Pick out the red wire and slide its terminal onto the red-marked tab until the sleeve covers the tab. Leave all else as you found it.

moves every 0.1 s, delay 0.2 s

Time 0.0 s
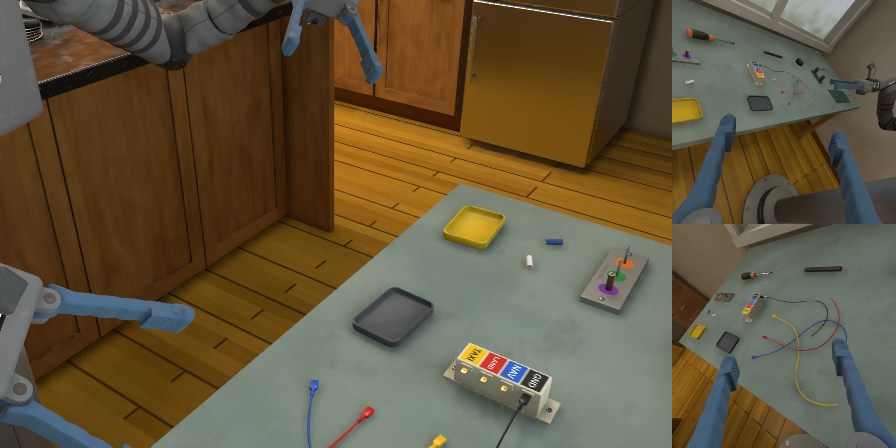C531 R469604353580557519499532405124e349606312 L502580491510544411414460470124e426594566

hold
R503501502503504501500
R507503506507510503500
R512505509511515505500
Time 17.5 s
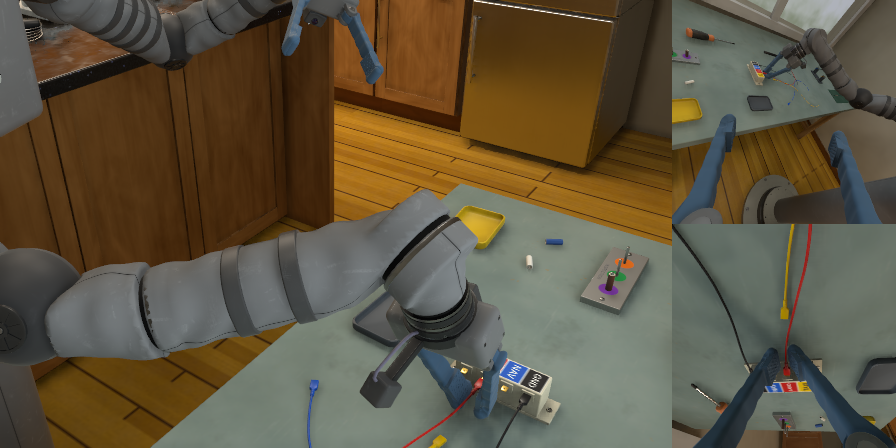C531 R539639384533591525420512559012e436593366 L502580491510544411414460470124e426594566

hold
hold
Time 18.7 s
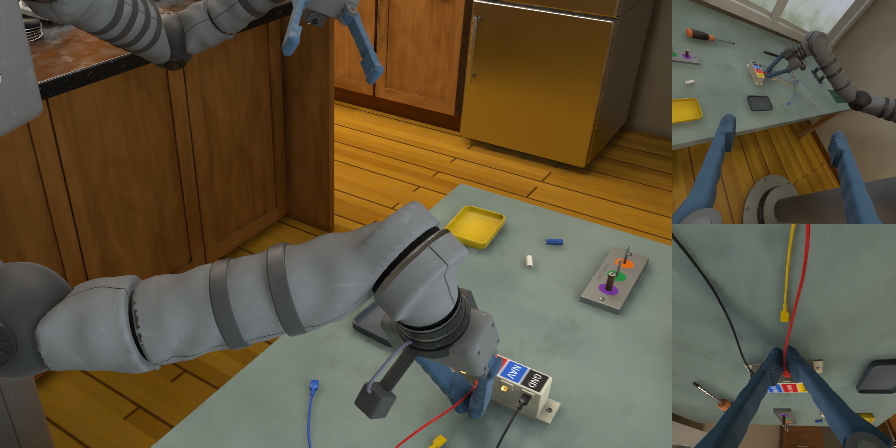C531 R539639384535590527421513560000e434595365 L502580491510544411414460470124e426594566

R500500500
R500499500497500502500
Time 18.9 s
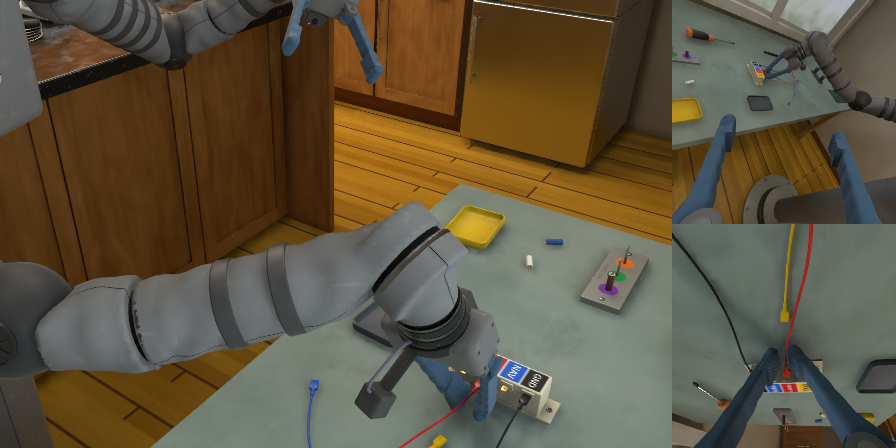C531 R539639384535590527421513560012e434595365 L502580491510544411414460470124e426594566

R500498500493500505500
R500497499490500508500
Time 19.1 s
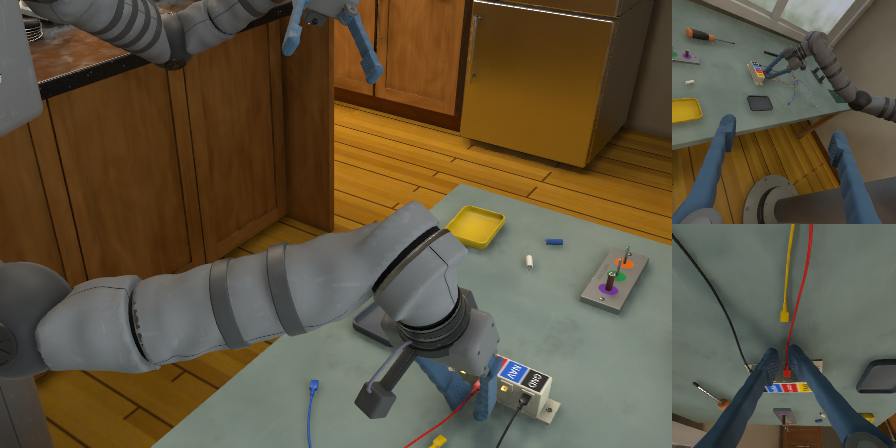C531 R539639384535590527421513560012e434595365 L502580491510544411414460470124e426594566

R499497499487500509500
R499497499489500508500
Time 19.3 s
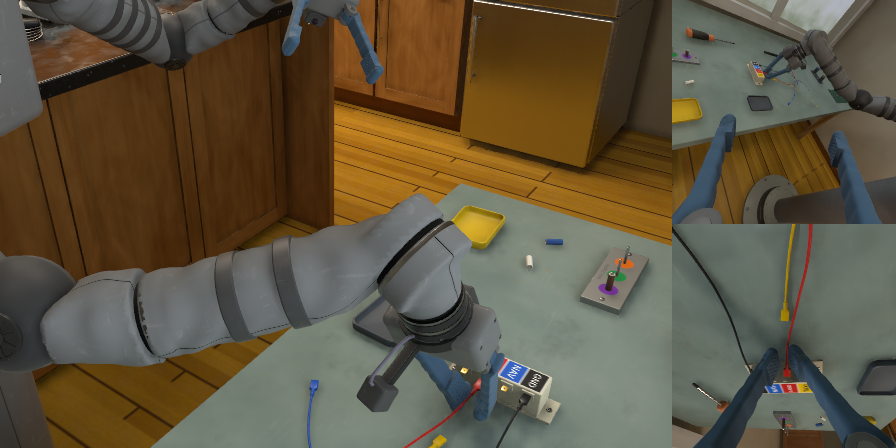C531 R539639384532592523420513559012e435593366 L502580491510544411414460470124e426594566

R499498499492500505500
hold
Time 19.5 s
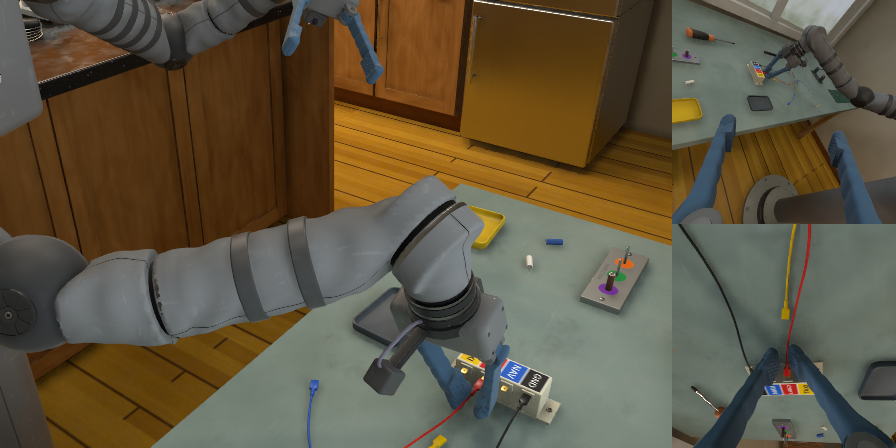C531 R539638384528595517420513558012e438589367 L502580491510544411414460470124e426594566

hold
hold
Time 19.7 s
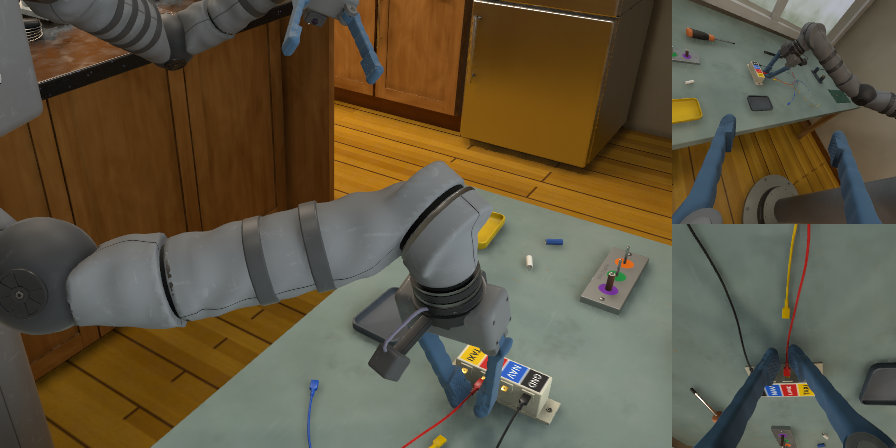C531 R539638384525596513419513558012e440586369 L502580491510544411414460470124e426594566

hold
R500500500500500500488
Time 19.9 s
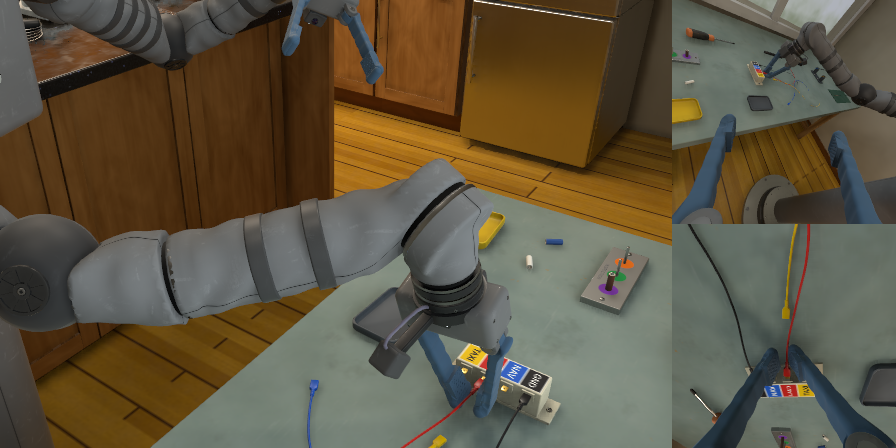C531 R539638384525596512419513558012e440585370 L502580491510544411414460470124e426594566

hold
hold
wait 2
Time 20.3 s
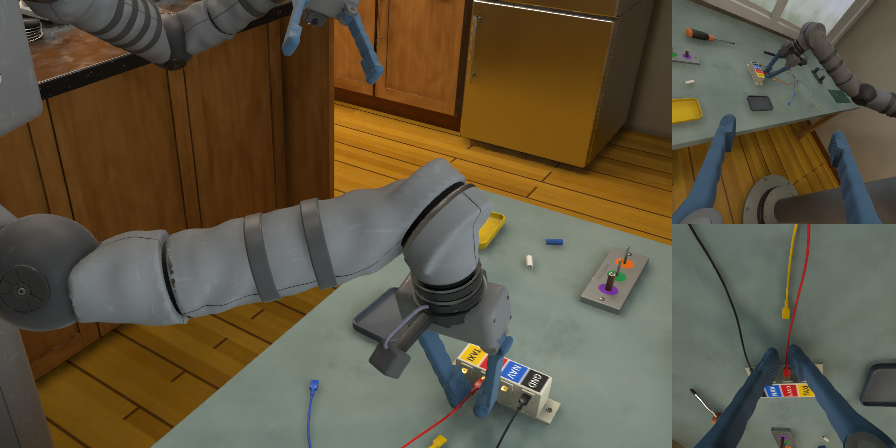C531 R539638384525596512419513558012e440585370 L502580491510544411414460470124e426594566

R500499500
hold
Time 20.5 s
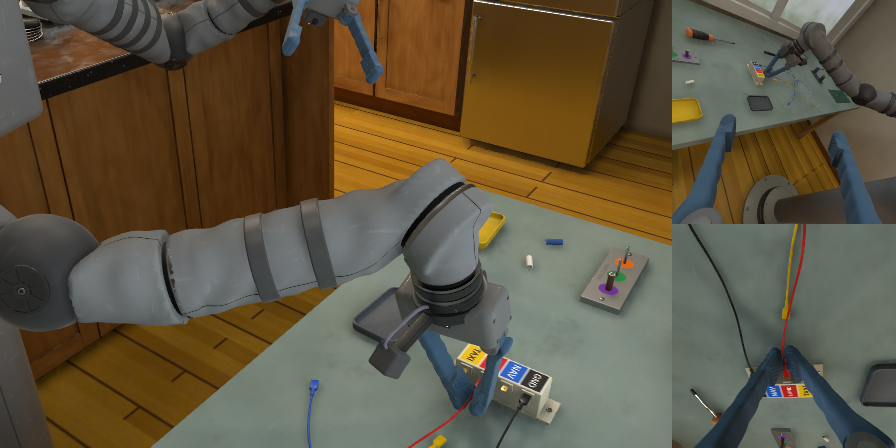C531 R539638384525596512419513558003e440585370 L502580491510544411414460470124e426594566

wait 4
R500498500
hold
hold
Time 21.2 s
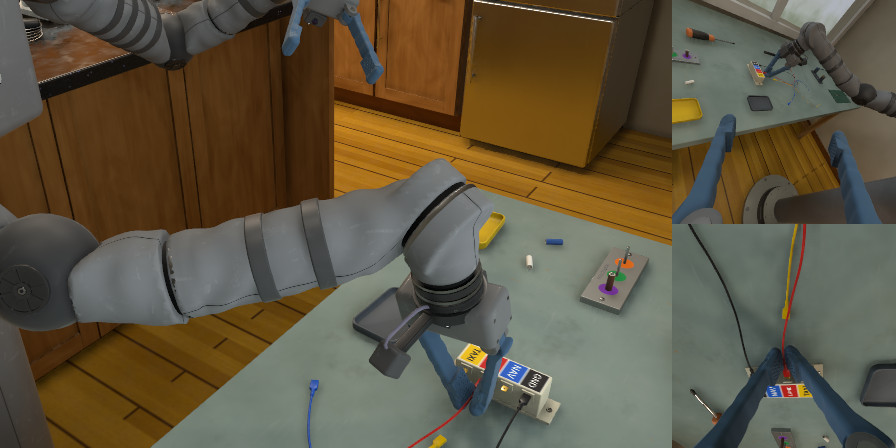C531 R539638384525596512419513558003e440585370 L502580491510544411414460470124e426594566

hold
hold
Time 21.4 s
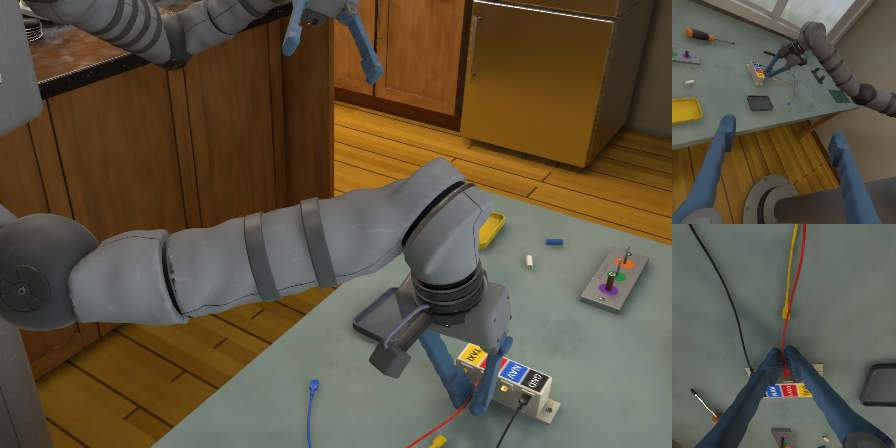C531 R539638384525596512419513558003e440585370 L502580491510544411414460470124e426594566

R501499502
R502499505
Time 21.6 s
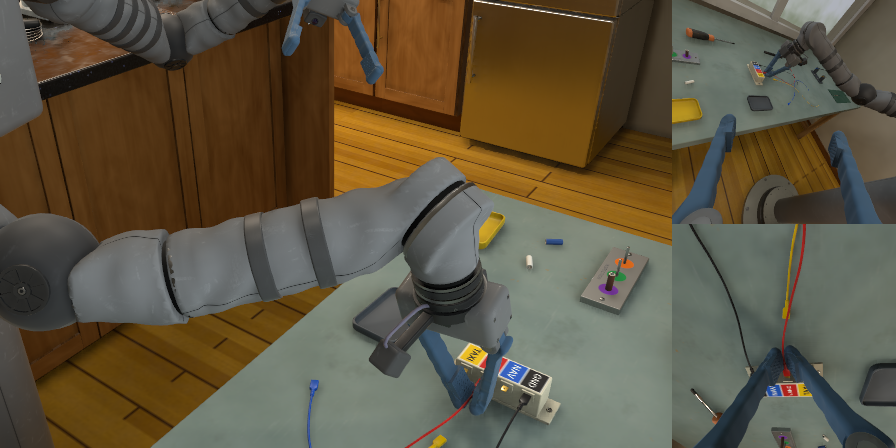C531 R539638384525596512419513558003e440585370 L502580491510544411414460470124e426594566

R503498510
R504497514501499499500
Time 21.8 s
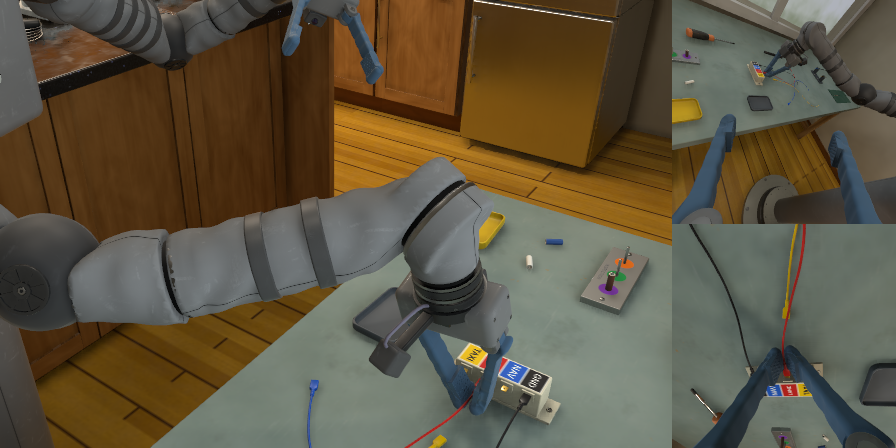C531 R539638384524596512419513558003e440585370 L502580491510544411414460470124e426594566

R505496518
R506496520
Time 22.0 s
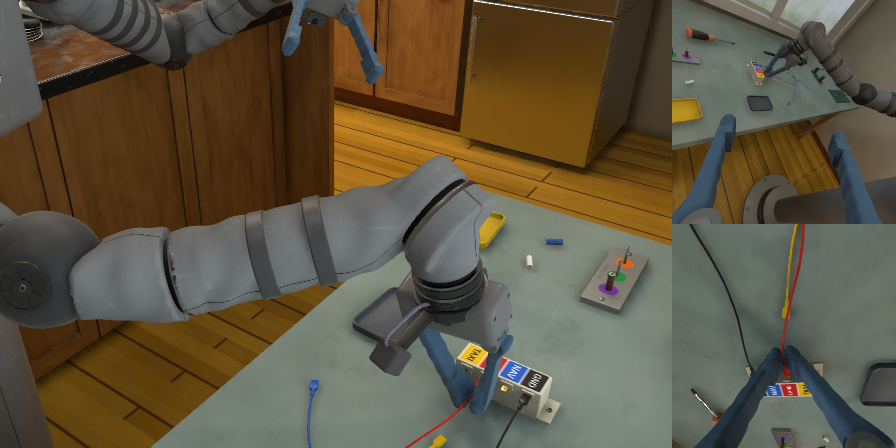C531 R539638384524596512420513558003e441585370 L502580490510544411414460470124e426594566

R506496521501499499500
R506496520500499500500 L500500501
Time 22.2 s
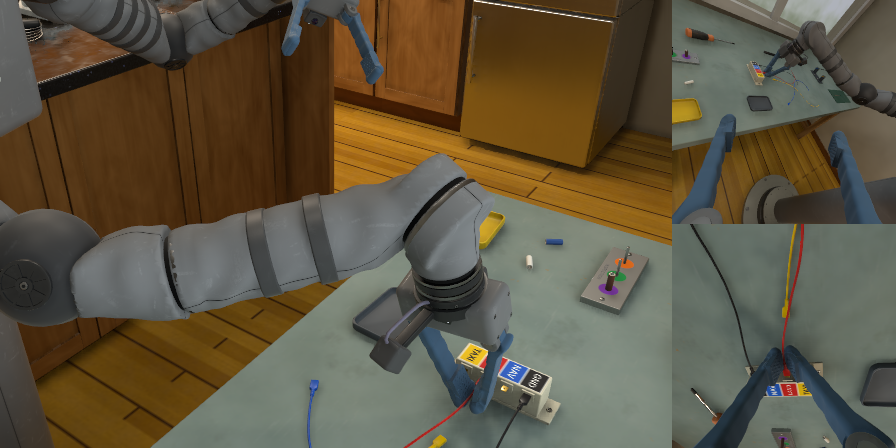C531 R539637384524596511420514558003e441585370 L502580490510545411414460470124e426594565

R505496519499498501500
R505496519498498502500 L501501500
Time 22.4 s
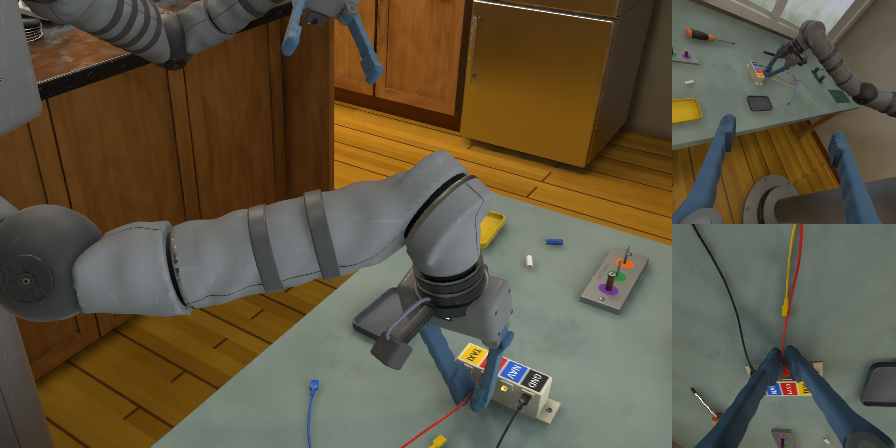C531 R539637384524597510420514558003e441584371 L502580490510545411414460470124e426594565

R505496519498498502500 L501501501
R505495519499499502500 L501501501
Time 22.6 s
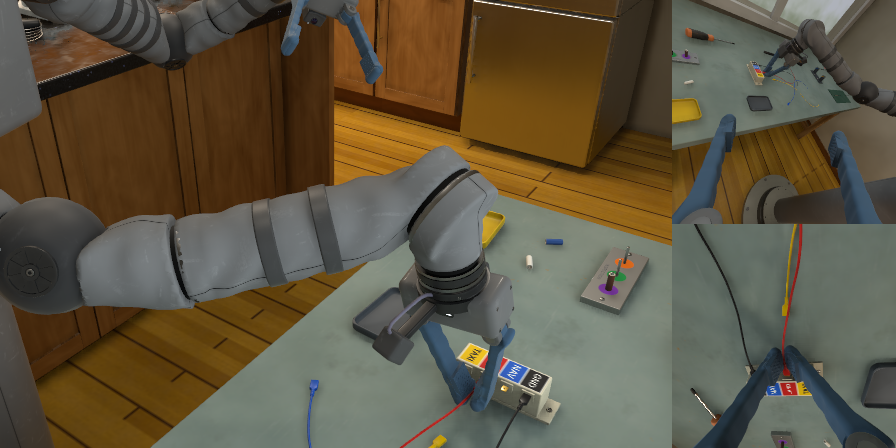C531 R539637384522597508419514557003e442582372 L502580490510545411414460470124e426594566

R505496520500499501500
hold
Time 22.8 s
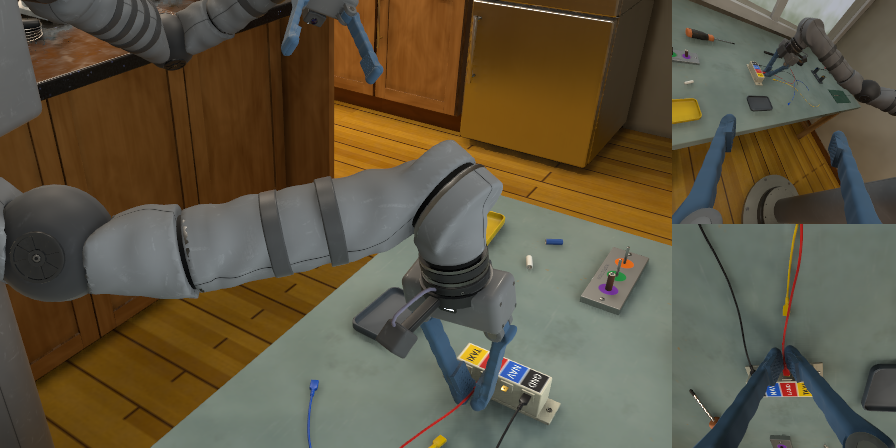C531 R539637384520598505419514557003e443580373 L502580490510545411414460470124e426594565

hold
hold
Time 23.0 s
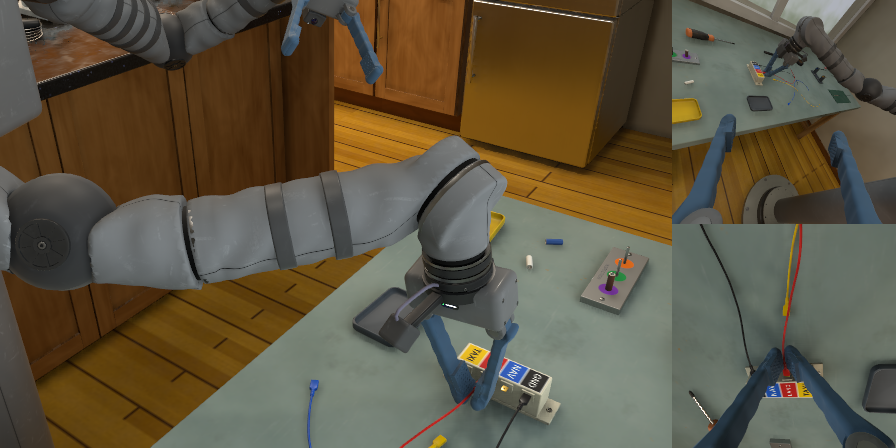C531 R539637384519598503419514557003e444578374 L502580490510545411414460470124e426594566

hold
R506497520506497496500
R506497521508497495500
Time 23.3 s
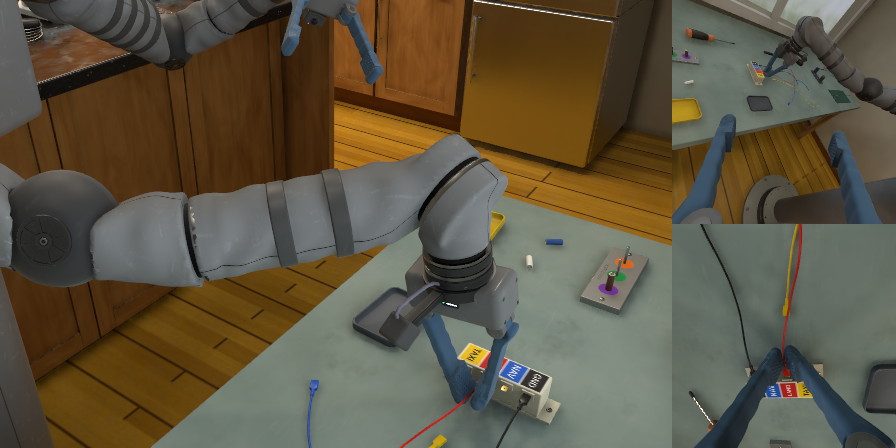C531 R539637384519598503419514557003e444577375 L502580490510545411414460470124e426594566

R506498521511496493500
R506498521511496493500
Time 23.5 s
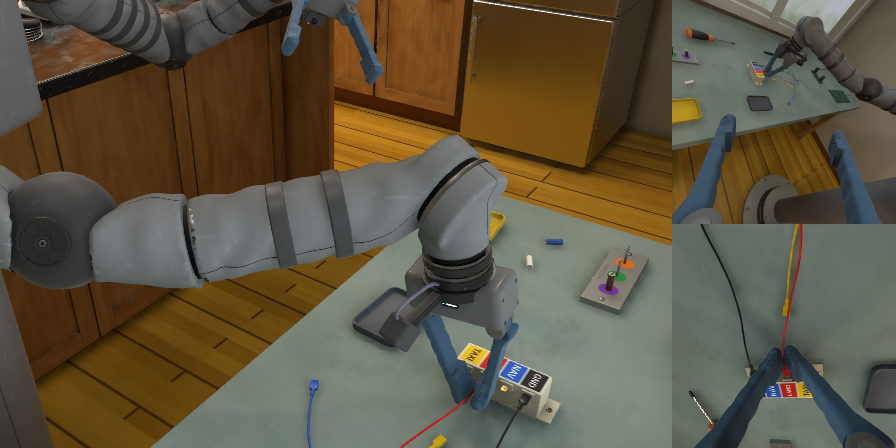C531 R539637384519598504419514557003e444578374 L502580490510545411414460470124e426594566

R506498521512496492500
R506498520511496493500
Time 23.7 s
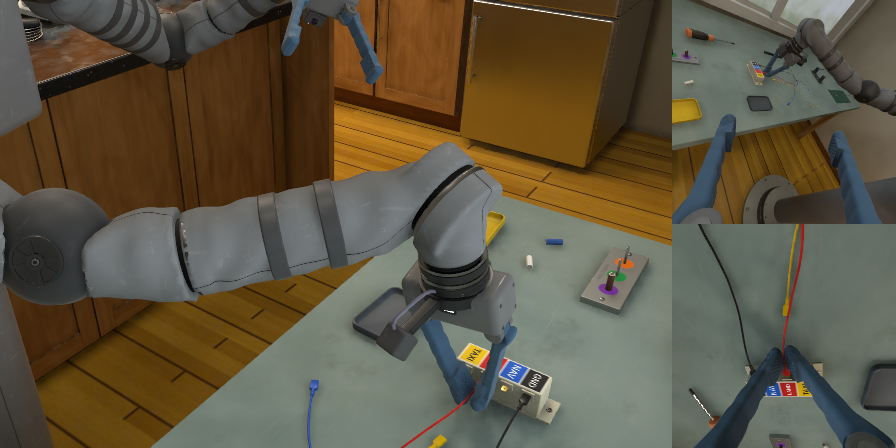C531 R539637384522597508419514556003e443581373 L502580490510545411414460470124e426594566

hold
hold
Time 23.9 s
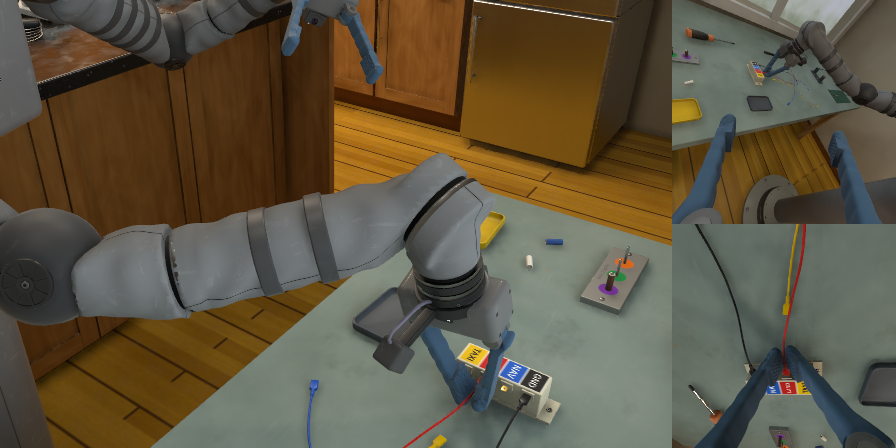C531 R540638385526596513418514556003e441584371 L502580490510544411414460470124e426594566

hold
R504497518504498498500 L500500502
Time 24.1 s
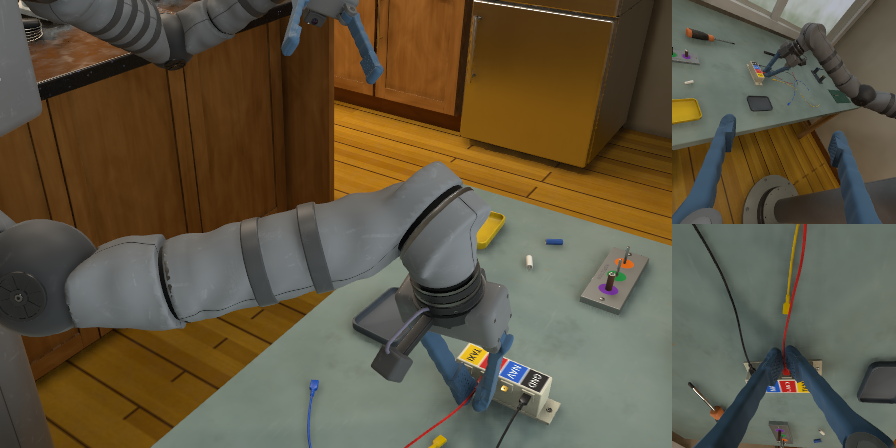C531 R540638385527595516418514556003e440586369 L502580490510545411414460470124e426594566

hold
hold
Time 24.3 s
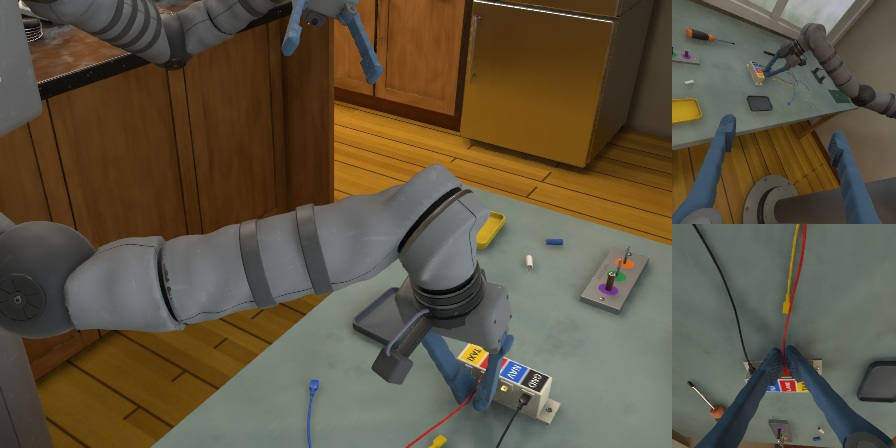C531 R540638385528595517418514556003e440587369 L502580490510545411414460470124e426594566

hold
R501498509501499499500
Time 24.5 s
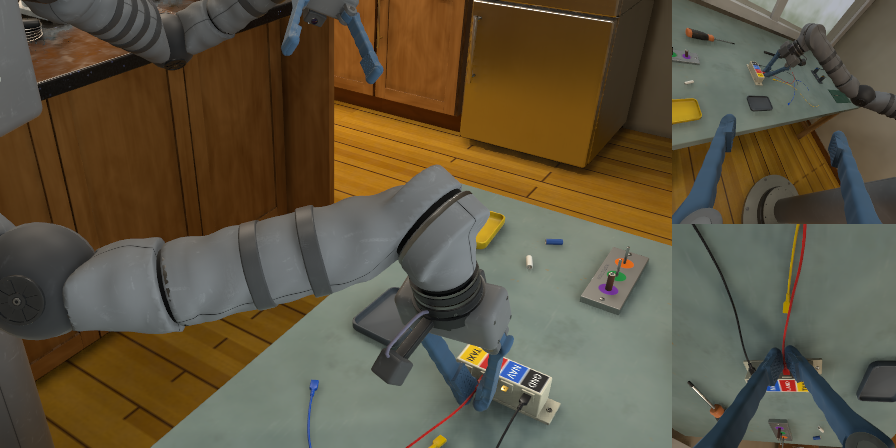C531 R540638385528594517418514556003e439587369 L502580490510545411414460470124e426594566

R500499501500500500500
R499500498
R499500497
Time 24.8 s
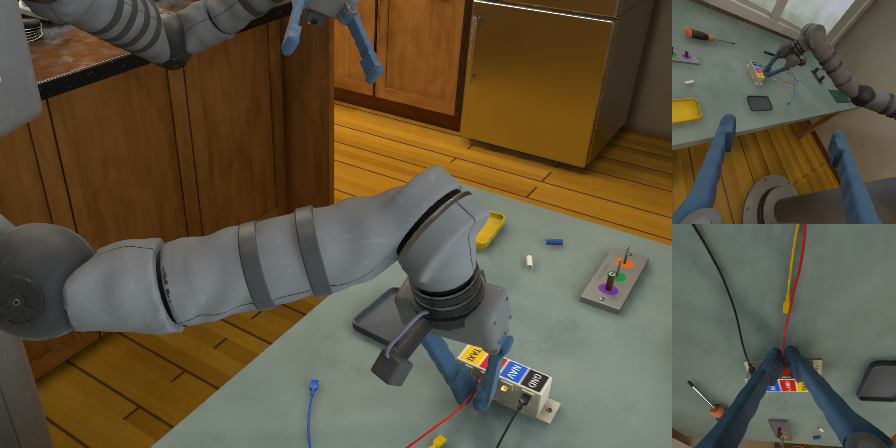C531 R540638385528594517418514556003e439587369 L502580490510545411414460470124e426594566

R499500498500500500500
hold
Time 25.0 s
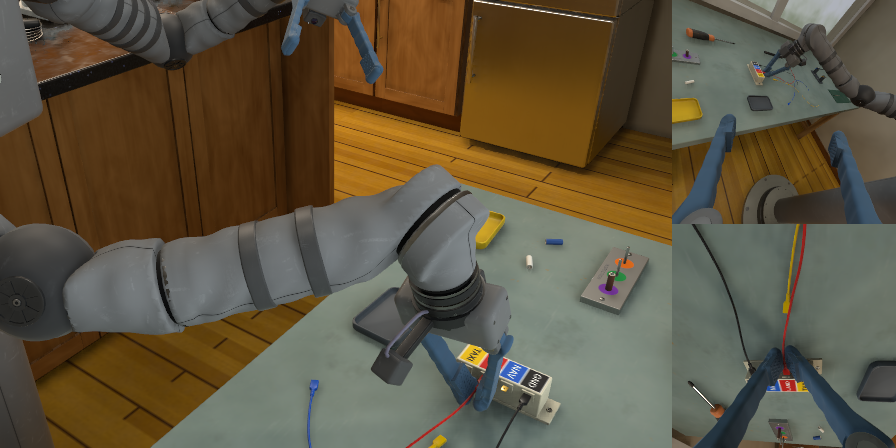C531 R540638385528594517418514556003e439587369 L502580491511544411414460470124e425594566

L500500500
hold
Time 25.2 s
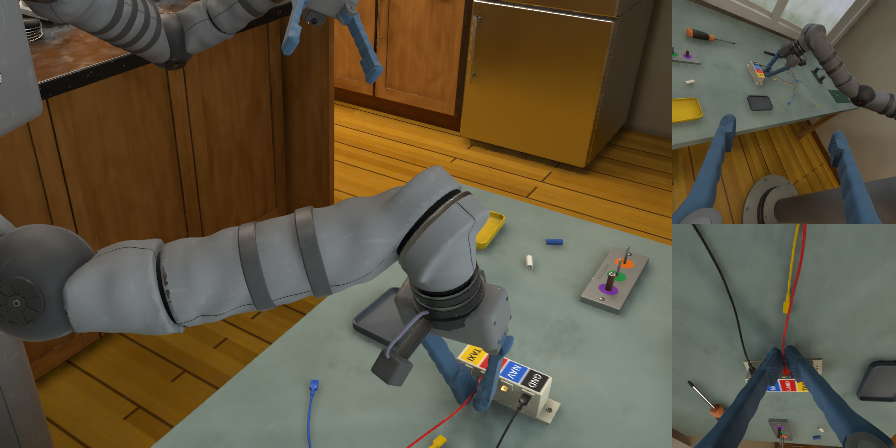C531 R540638385528594517418514556003e439587369 L502580491510544411414460470124e425594566

hold
R500500499 L500500500
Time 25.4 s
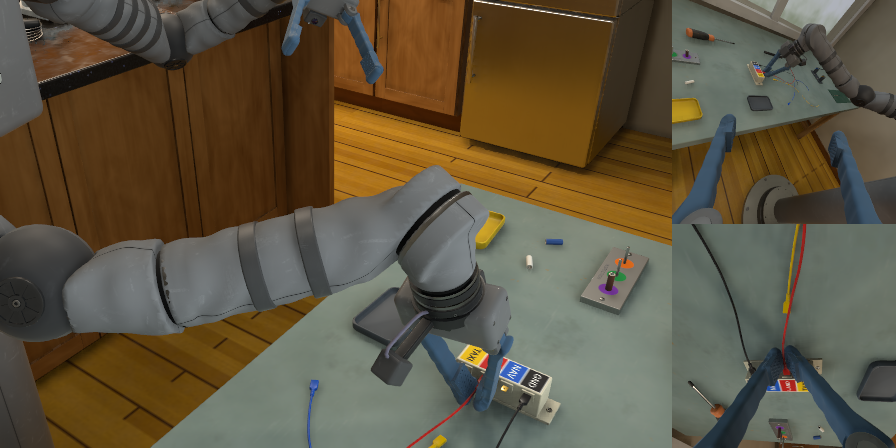C531 R540638385528594517418514556003e439588369 L502580491510544411414460470124e426594566

R500499500500500500510
R500499500500500500504
hold
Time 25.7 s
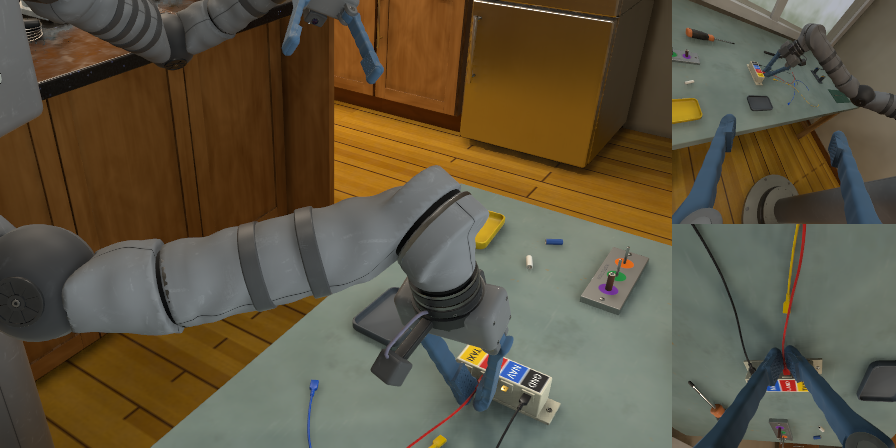C531 R540638385528594517418514556003e439587369 L502580491510544411414460470124e426594566

hold
hold
L500500500
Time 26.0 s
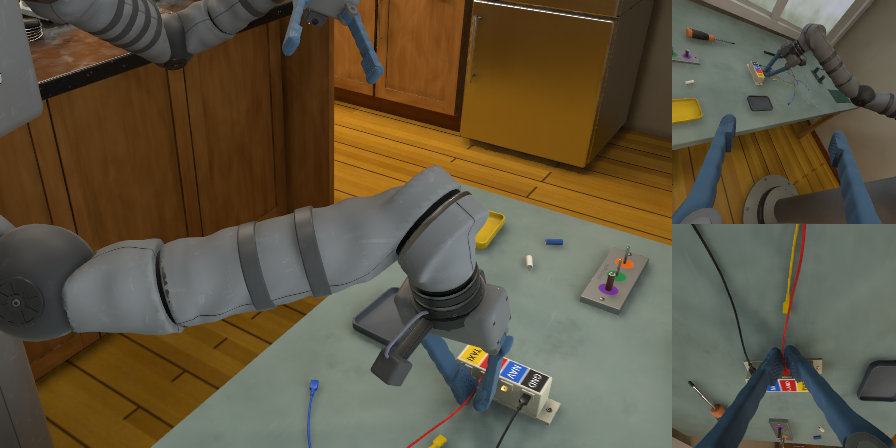C531 R540638385528594517418514556003e439587369 L502580491510544411414460470124e426594566

R500499500
R498491498
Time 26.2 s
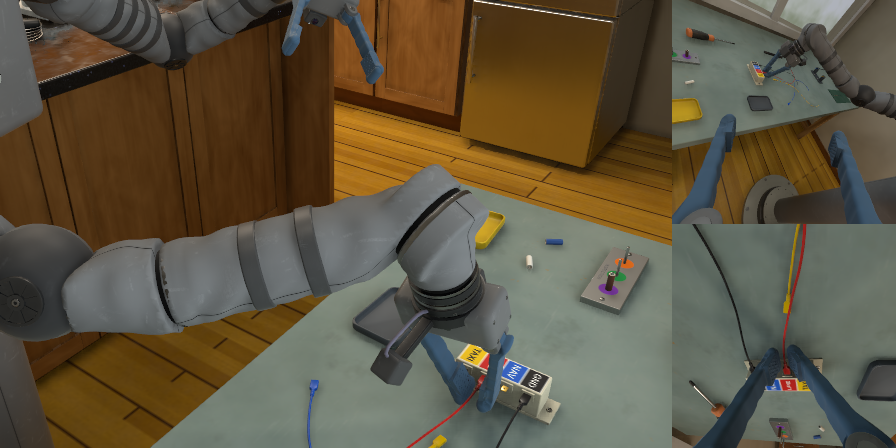C531 R540637385528594517418514556010e439587369 L502580491510544411414460470124e426594566

R494479496499500499540
R488466493496502497540
R481456491494503494540
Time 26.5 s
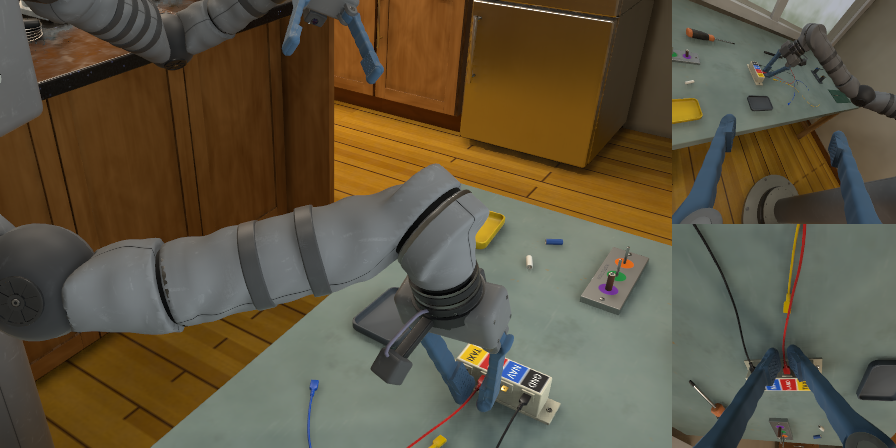C531 R540637385528594517418514556010e439587369 L502580491510544411414460470124e426594566

R473451490492504492540
R468451490491505491540
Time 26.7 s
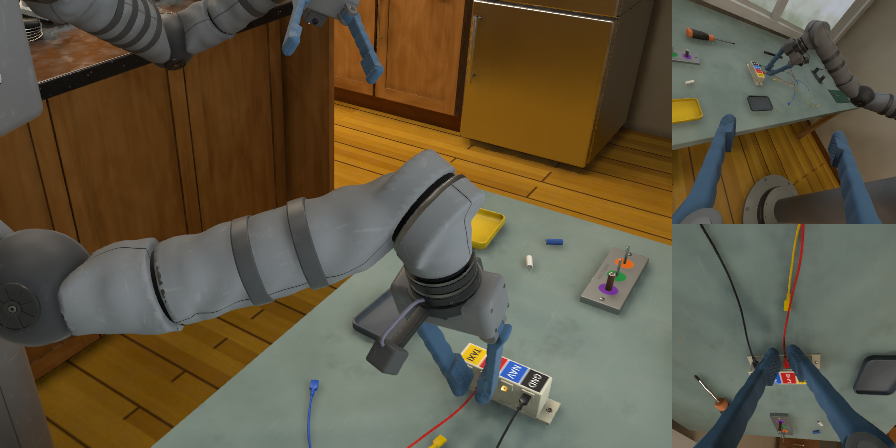C531 R539632384529594516419516556010e438589368 L502580491510544411414460470124e426594566

R466456491491505492540e482525498
R469464493492504493540
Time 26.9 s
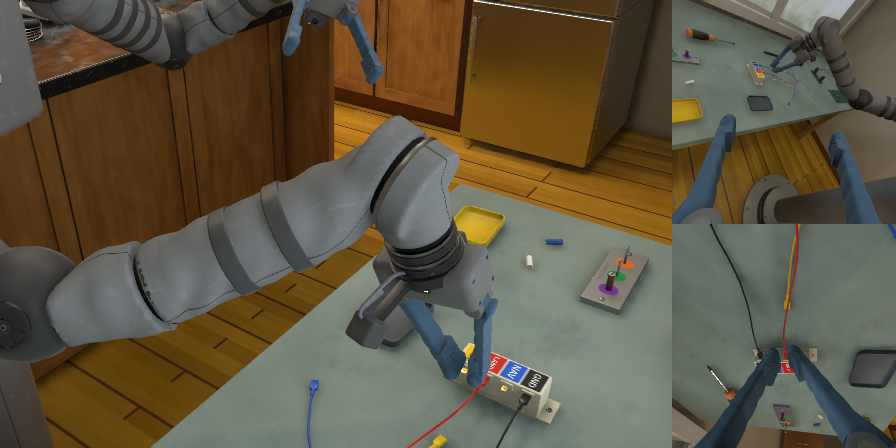C531 R535625383534593512421522557010e435593367 L502580491510544411414460470124e426594566

R478477495495503496540
R487489497497502498540
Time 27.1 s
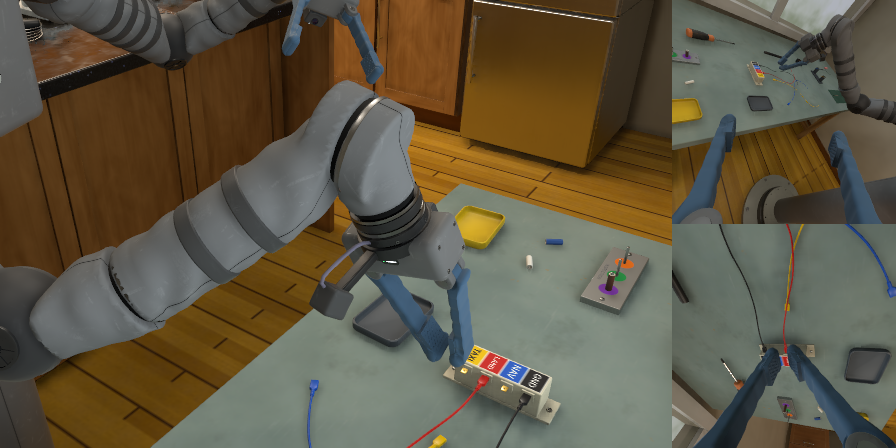C531 R530617381539592506424529558015e432598367 L502580491510544411414460470124e426594566

R495496499499501500540
R498500500500500501540
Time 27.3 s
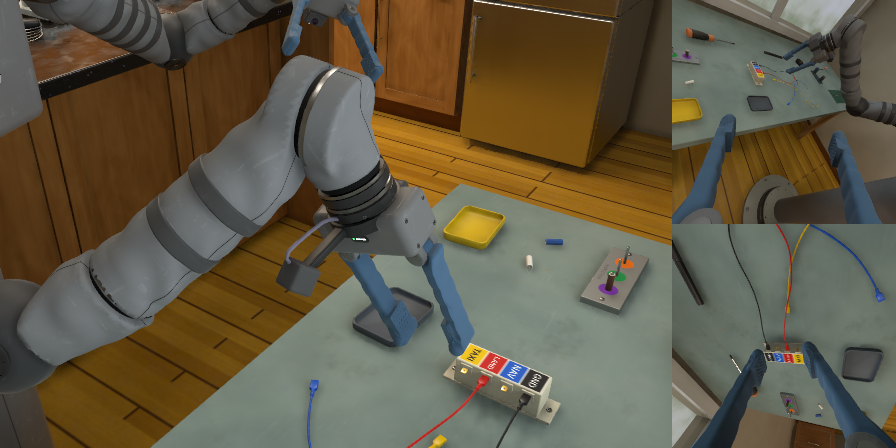C531 R525612380543590502426534558050e430601367 L502580491510544411414460470124e426594566

R500500500500500501540
R500500500500500500530
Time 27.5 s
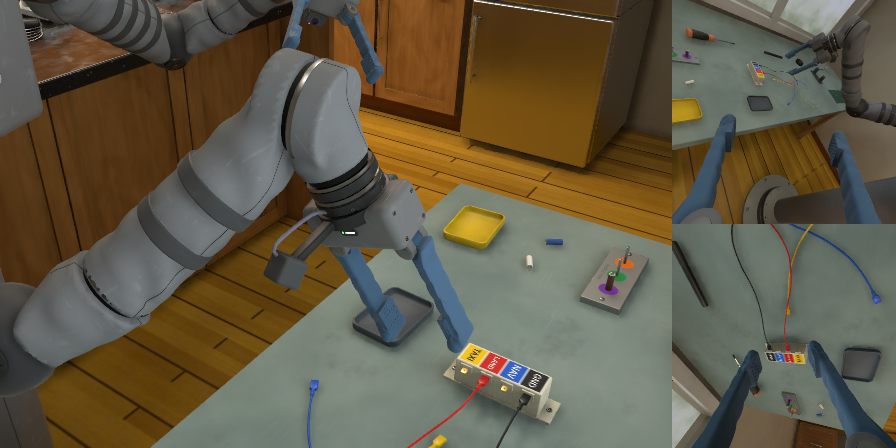C531 R524611380543590501427535559076e430601367 L502580491510544411414460470124e426594566

R500500500500500500500
hold
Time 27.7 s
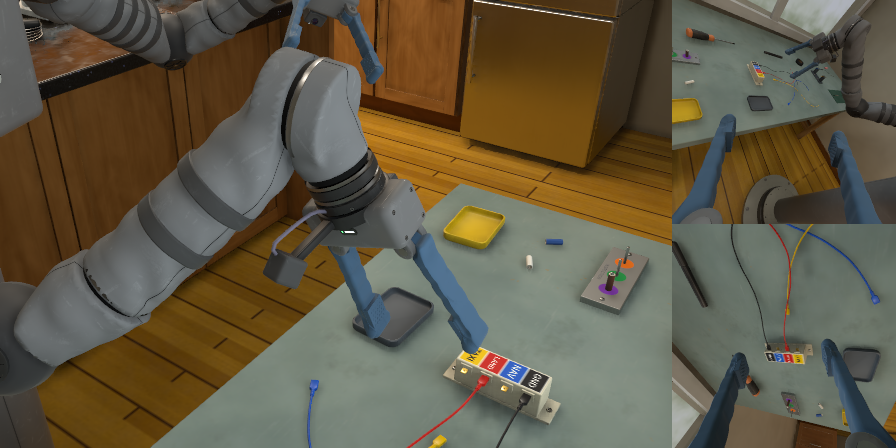C531 R524611380543590501426534558109e430601367 L502580491510544411414460470124e426594566

hold
hold
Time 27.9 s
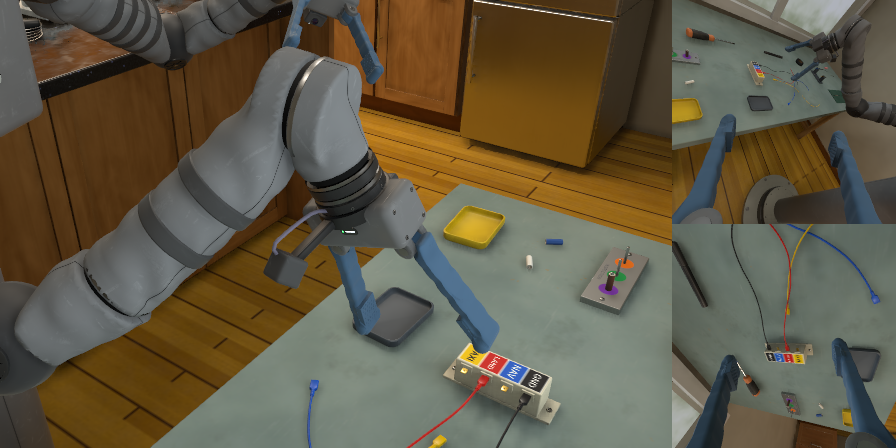C531 R524611380543590501427534559124e430601367 L502580491510544411414460470124e426594566

hold
hold
R500501500
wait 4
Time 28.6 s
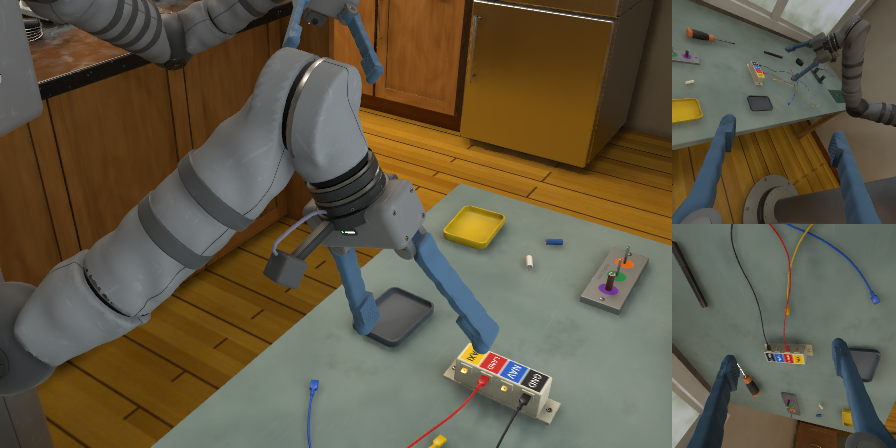C531 R524611380543590501426534559124e430601367 L502580491510544411414460470124e426594566

hold
hold
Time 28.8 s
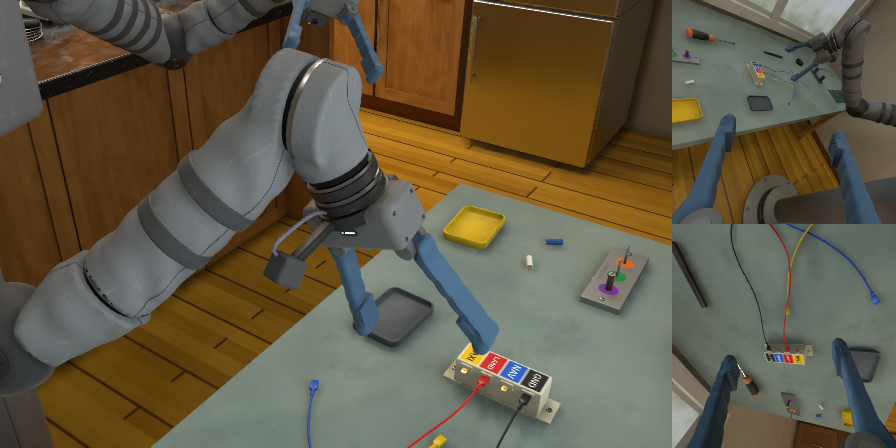C531 R524611380543590501426534559124e430601367 L502580491510544411414460470124e426594566

hold
hold
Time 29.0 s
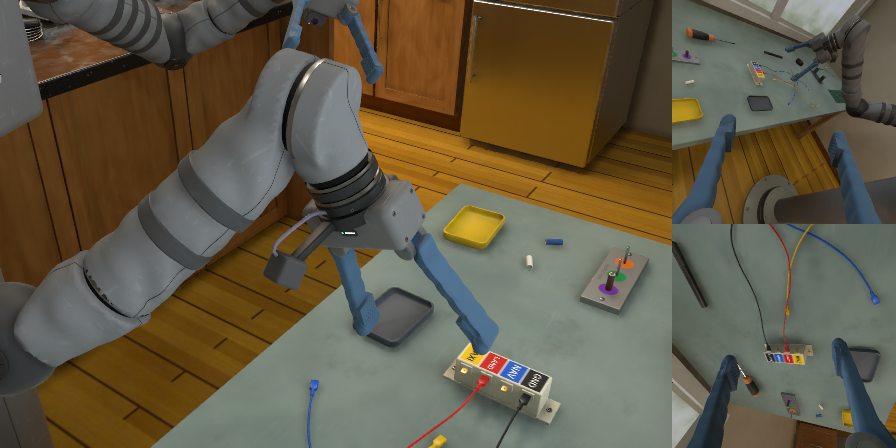C531 R524611380543590501426534558124e430601367 L502580491510544411414460470124e426594566

hold
hold
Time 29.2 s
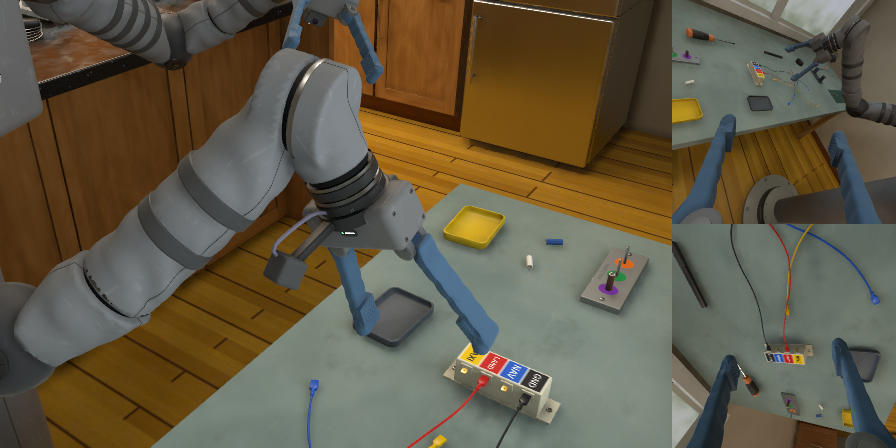C531 R524611380543590501426534558124e430601367 L502580491510544411414460470124e426594566

hold
hold
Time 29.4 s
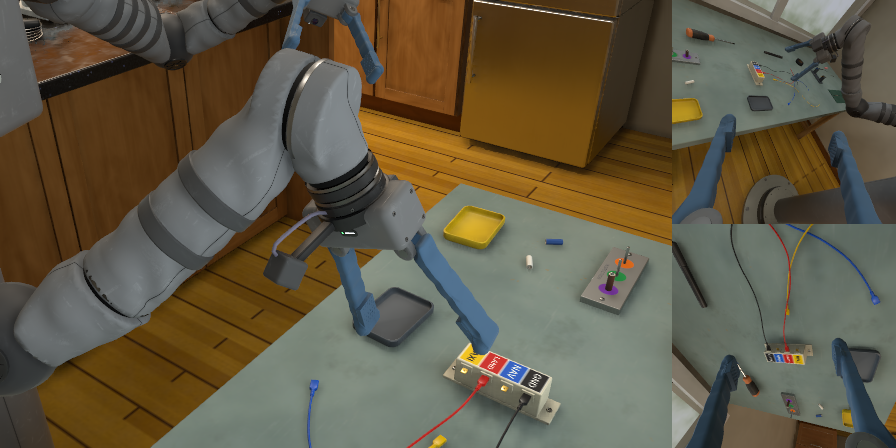C531 R524611380543590501426534558124e430601367 L502580491510544411414460470124e426594566

done
